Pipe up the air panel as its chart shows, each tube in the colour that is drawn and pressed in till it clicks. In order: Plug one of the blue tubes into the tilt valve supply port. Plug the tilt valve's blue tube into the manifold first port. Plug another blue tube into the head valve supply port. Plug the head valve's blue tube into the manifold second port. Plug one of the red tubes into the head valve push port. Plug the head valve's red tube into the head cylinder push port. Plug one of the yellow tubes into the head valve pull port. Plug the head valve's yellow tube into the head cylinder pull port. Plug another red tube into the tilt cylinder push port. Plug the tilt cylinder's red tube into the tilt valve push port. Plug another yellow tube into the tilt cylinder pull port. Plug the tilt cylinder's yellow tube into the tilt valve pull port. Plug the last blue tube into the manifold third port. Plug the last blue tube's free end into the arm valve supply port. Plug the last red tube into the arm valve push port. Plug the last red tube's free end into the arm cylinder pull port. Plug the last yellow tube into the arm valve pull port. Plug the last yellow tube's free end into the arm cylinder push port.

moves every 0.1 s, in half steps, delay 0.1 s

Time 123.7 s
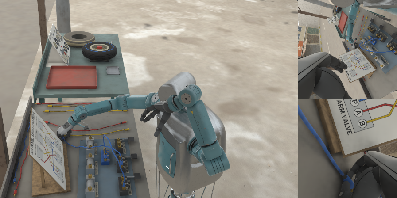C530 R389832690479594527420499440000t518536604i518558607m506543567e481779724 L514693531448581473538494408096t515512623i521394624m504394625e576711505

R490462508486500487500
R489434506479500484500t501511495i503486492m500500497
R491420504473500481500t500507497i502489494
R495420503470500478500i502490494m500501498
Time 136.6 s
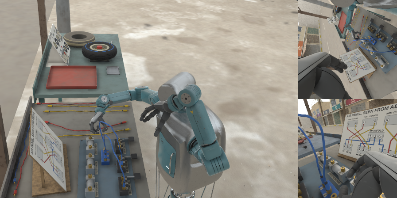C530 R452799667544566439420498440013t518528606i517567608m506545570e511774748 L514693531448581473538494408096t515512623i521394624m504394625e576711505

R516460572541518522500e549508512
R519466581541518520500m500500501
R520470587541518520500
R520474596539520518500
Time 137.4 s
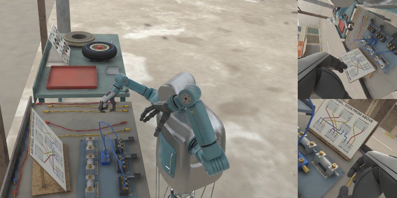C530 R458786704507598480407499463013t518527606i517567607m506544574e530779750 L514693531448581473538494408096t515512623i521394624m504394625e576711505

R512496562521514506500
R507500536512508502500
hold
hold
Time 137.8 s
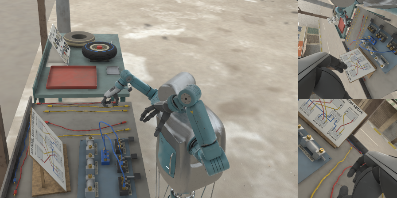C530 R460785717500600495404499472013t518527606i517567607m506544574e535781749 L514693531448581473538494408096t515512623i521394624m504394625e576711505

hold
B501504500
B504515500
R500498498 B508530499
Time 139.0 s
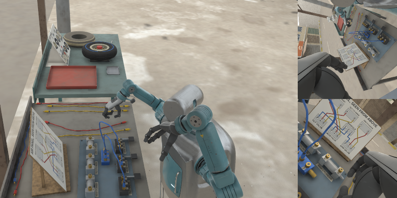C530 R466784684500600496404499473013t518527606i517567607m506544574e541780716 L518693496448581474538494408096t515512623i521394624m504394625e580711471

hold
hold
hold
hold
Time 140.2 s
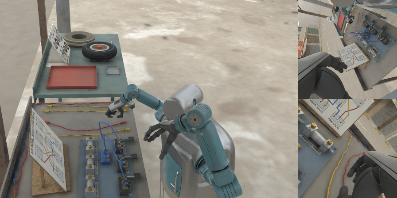C530 R469798706502599515400502498013t518527606i517567607m506544574e552785713 L518693498448581473538494408096t515512623i521394624m504394625e580711471

R513554580527538497500
R513548572525540495500
R510542565524542494500
R506536554522542492500
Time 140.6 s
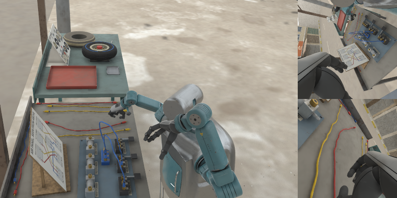C530 R472808723512594531404503527013t518527606i517567607m506544574e557786711 L518693498448581473538494408096t515512623i521394624m504394625e580711471

R506532544520542492500
R503526535520544492500e462486515
R503522529518544491500
R501522525516542491500
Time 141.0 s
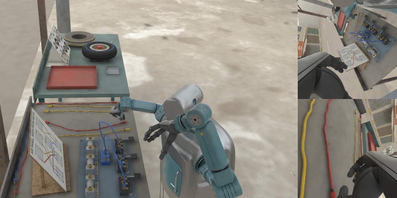C530 R474815734531587538420502560013t518527606i517567607m506544574e550784714 L518693498448581473538494408096t515512623i521394624m504394625e580711471

R504522523514538491500
R504522521512534492500
R505522517509528494500
R506522513505522495500
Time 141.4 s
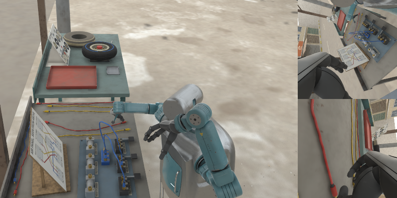C530 R476819738544582536436501577013t518527606i517567607m506544574e542784715 L518693498448581473538494408096t515512623i521394624m504394625e580711471

R506520509503516496500
R503512505502510498500
hold
hold
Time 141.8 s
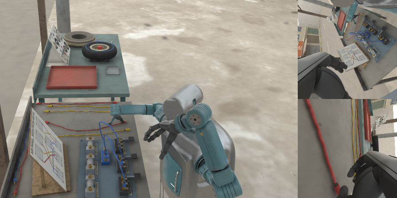C530 R477823739550580533445500583013t518527606i517567607m506544574e539784715 L518693498448581473538494408096t515512623i521394624m504394625e580711471

hold
R506510503
R513522509500504500500
R516528511
R516528511500504502500
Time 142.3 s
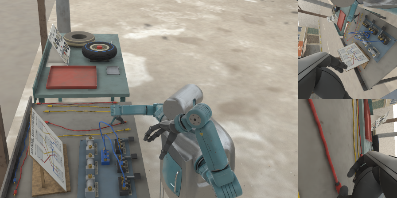C530 R478825740550580532446500584013t518527606i517567607m506544574e539785714 L518693498448581473538494408096t515512623i521394624m504394625e580711471

R516526511e515502499
R515522509500502500500
R511518506
R507512503
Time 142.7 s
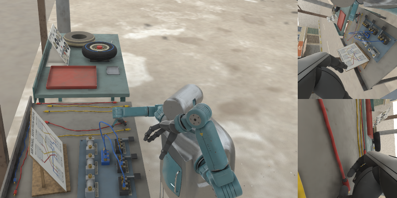C530 R481830742550581531447500585013t518527606i517567607m506544574e542786714 L518693498448581473538494408096t515512623i521394624m504394625e580711471

R506510503t500500501
Ri500500501
Rt500502501i500498501
Rt500504501i500496501
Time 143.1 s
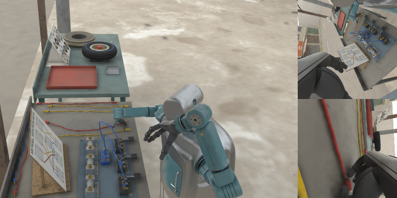C530 R482831743550581532447499585012t517527605i517567606m506544574e543786714 L518693498448581473538494408096t515512623i521394624m504394625e580711471

Rt501504501
Ri500496501
Rt501502500i500496501
Ri500496501
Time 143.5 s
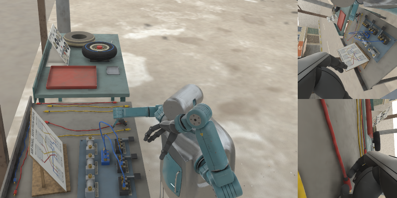C530 R482831743550581532448499585007t517531606i518563607m506544574e543786714 L518693498448581473538494408096t515512623i521394624m504394625e580711471

Rt501502500i500496501
Rt501503501i500496501
hold
Rt501499501i500498501
Rt501504498i501495498m500500499
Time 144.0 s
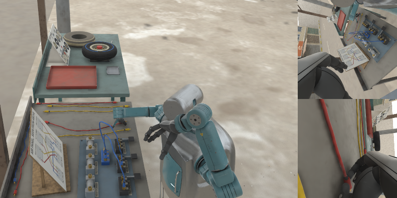C530 R482831743550581532448499585003t517534606i518560607m506544574e543786714 L518693498448581473538494408096t515512623i521394624m504394625e580711471

Rt502511494i502489494m500500497
Rt503516491i503485491
Rm500500497
Rt502516492i503484492m500500497
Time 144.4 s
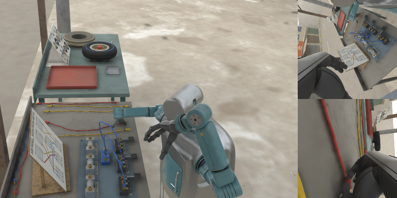C530 R482831743550581532448499585002t517535605i519559606m507544571e543786714 L518693498448581473538494408096t515512623i521394624m504394625e580711471

Rm500500497
Rm500500497
R502506500
R505492505496502499500m500500497
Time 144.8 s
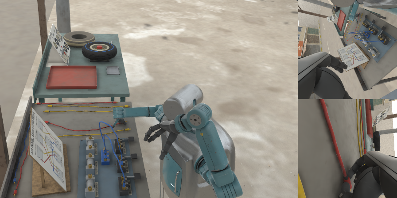C530 R482831743550581532448499585001t517535606i519559607m507544568e543786714 L518693498448581473538494408096t515512623i521394624m504394625e580711471

R511472514496504501500
R526454532497508507500t502514491i502486491m500500497
R543450543494512511500t502510494i502490494m500500497
R557456552491518515500m500501498
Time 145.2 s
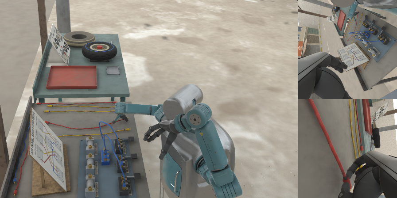C530 R486824747548584527452500588001t517535606i521559608m507544564e546786714 L518693498448581473538494408096t515512623i521394624m504394625e580711471

R566464558491522517500t502511495i499488493
R572468557493524517500t502513493i500487491e549500489
R572468551495524515500t503515492i502485490e545496490
R570472538495520513500t503516491
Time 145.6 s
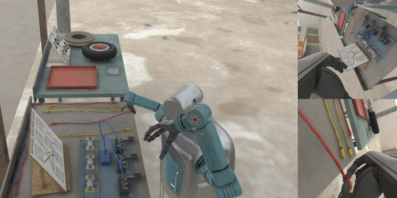C530 R500817759541590514466501594001t517535606i521558608m507545563e557786712 L518693498448581473538494408096t515512623i521394624m504394625e580711471

R564478527496516509500t503517491i501483489
R555482519499514506500i504484490
R544486515499510506500
R525494507t502516491i503485491
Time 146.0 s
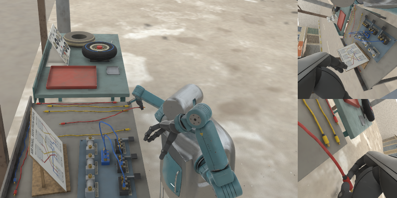C530 R512812764535593507477501597001t518535606i518558608m507545563e565787709 L518693498448581473538494408096t515512623i521394624m504394625e580711471

R510498502500502500500t501511494i502488493m500501499
Rt501508496i502491495
Ri502492496
hold
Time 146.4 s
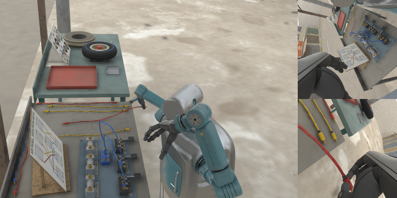C530 R515811765534594506479502598002t518535606i518558608m507546562e567787708 L518693498448581473538494408096t515512623i521394624m504394625e580711471

hold
R498500502
hold
hold
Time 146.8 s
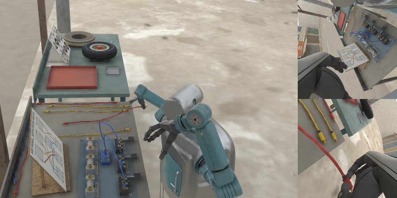C530 R515811765535594506479502598002t518535606i519558608m507546562e566787708 L518693498448581473538494408096t515512623i521394624m504394625e580711471

hold
R500492498498496508500
R500486492495492515500
R497480483491488523500
R495478475489484526500
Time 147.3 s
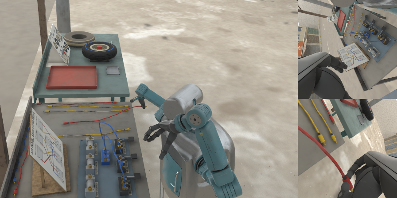C530 R514810764529595505476502597002t518535606i519558608m507546562e568788707 L518693498448581473538494408096t515512623i521394624m504394625e580711471

R492480466486482528500
R490482459484482530500i501491495m500500501
R488486455484480530500t500510495i501489493
R487488451482478527500t501512494i502487492
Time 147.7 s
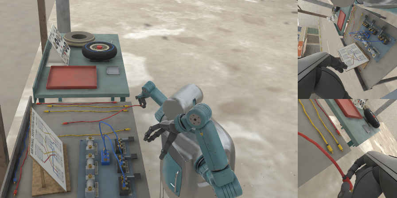C530 R512806757509600498463505593002t518535606i519558608m507546562e571792702 L518693498448581473538494408096t515512623i521394624m504394625e580711471

R484490446483478525500t501514493i503486492e509520477
R482492444483478525500t501515492i503485491
R483494442481478525500t502517491i504483489
R481494439481476525500
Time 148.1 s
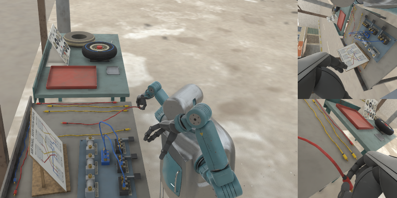C530 R508804745491599486447507585002t518535606i519558608m507546563e572797697 L518693498448581473538494408096t515512623i521394624m504394625e580711471

R480494437481476523500e502518480
R480492435480476521500e515506485
R478486433480474521500e511504488
R477482428480474519500
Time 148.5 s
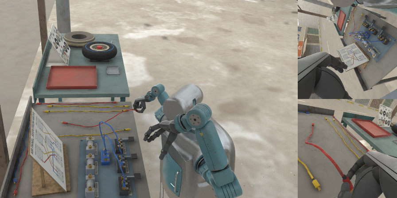C530 R503802731479593470432508573001t518535606i518558608m507546563e574801692 L518693498448581473538494408096t515512623i521394624m504394625e580711471

R474480426479472516500
R474478424479470514500e504496503
R472472423479470514500e505490507
R473468421479470512500
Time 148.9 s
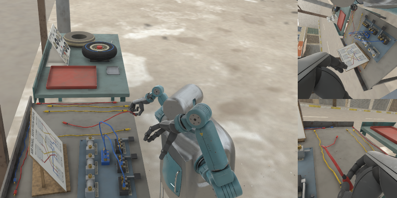C530 R498797714476585453418508556001t518535606i518558608m507546563e573802691 L518693498448581473538494408096t515512623i521394624m504394625e580711471

R471466419479470512500
R469466417480470510500
R469462417482468511500
R469460417482466509500
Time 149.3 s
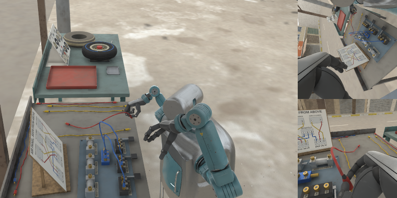C530 R492790696481575436407507536001t519535606i518558608m507546563e570803693 L518693498448581473538494408096t515512623i521394624m504394625e580711471

R470458415482466507500
R468458414482468507500
R468456414482468507500
R470456415483466505500
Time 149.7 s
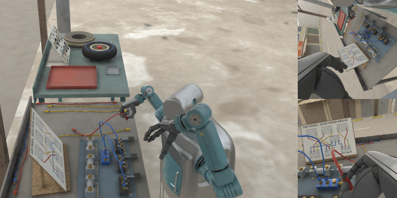C530 R486781677495565424401505511001t519535606i518558608m507546563e560802699 L518693498448581473538494408096t515512623i521394624m504394625e580711471

R471456419485468505500
R473460428485472505500
R477466439487478504500
R483474452491482502500t500516490
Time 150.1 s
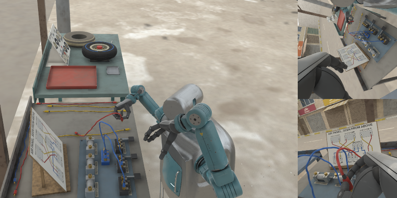C530 R480771660512556418401502487001t519535606i518558608m507546563e547799704 L518693498448581473538494408096t515512623i521394624m504394625e580711471

R491486474496490501500
Rt499515492i503484490
R500500500t499511494i503488492m500500499
Rt499507497i502491495
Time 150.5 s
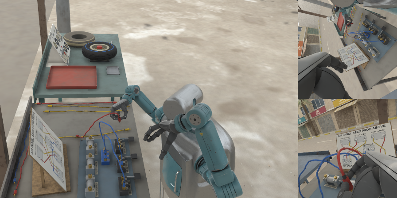C530 R478768653518553417402500478001t519535606i518558608m507546563e541797707 L518693498448581473538494408096t515512623i521394624m504394625e580711471

hold
hold
B500504494
B502514480
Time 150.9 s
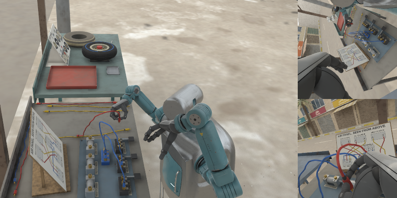C530 R478768653518553417402500479002t517535606i520558608m507546562e541797706 L518693498448581473538494408096t515512623i521394624m504394625e580711471

R500498498 B504526463
B506536449
B508541442
B508541443
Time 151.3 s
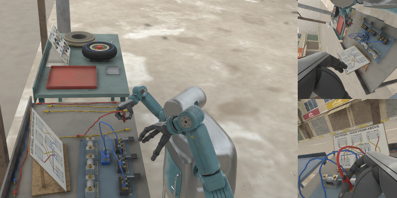C530 R487768653509553416401500489002t517535607i519558608m507546562e555797700 L510693495446581479528494404096t515512623i521394624m504394625e569711462

B506535452
B504524466
B502511484
Ri501491494m500500501
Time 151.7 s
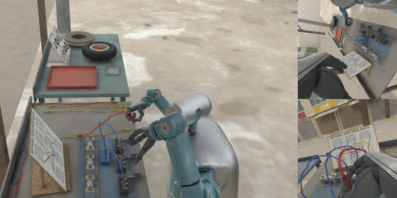C530 R499767651497553415400500504002t517535607i519558608m507546562e573797687 L498693490443581487513494401096t515512623i521394624m504394625e552711450

hold
hold
hold
hold
